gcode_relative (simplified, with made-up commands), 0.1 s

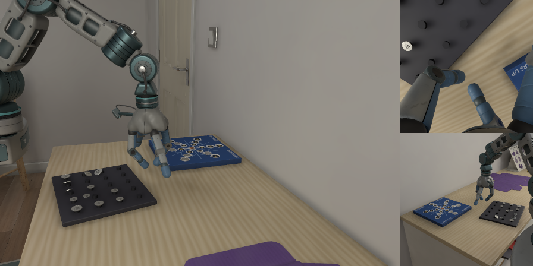R 514 -293 69, 4 0 -100, 100 8 4, 13, tips 0 -16 158, 124 0 138, 0 16 158, -124 0 139. Base. Camera 321 -1077 403, 38 88 -29, 92 -39 3

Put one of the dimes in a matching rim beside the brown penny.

G91 G1 X-21.2 Y-11.0 Z0.5 A-0.1 B0.3 C0.0 S12.8
